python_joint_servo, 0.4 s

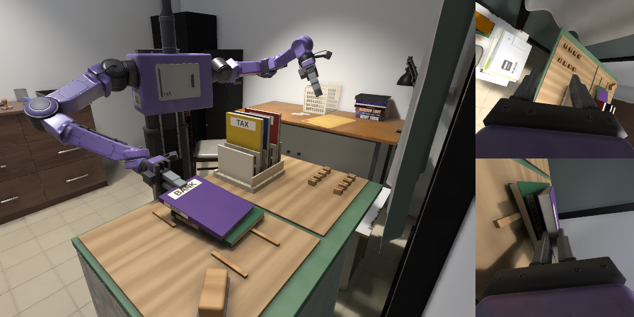R joints 45 65 102 109 -53 35 15, 603 -221 72, 94 31 -17, 16 5 99, 16. L joints 155 91 43 110 65 83 32, 531 428 283, 60 -11 -79, 42 -79 44, 60. Torso joints 705. Base. Camera 1206 -449 433, -75 53 -40, 58 82 0
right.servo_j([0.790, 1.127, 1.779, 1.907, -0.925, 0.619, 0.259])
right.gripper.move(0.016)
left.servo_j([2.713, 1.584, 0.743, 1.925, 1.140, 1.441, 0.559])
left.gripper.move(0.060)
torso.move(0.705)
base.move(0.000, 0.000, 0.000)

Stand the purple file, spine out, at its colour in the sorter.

right.servo_j([1.044, 1.169, 1.729, 2.189, -0.333, 1.014, -0.121])
right.gripper.move(0.000)
left.servo_j([2.713, 1.585, 0.743, 1.925, 1.139, 1.442, 0.558])
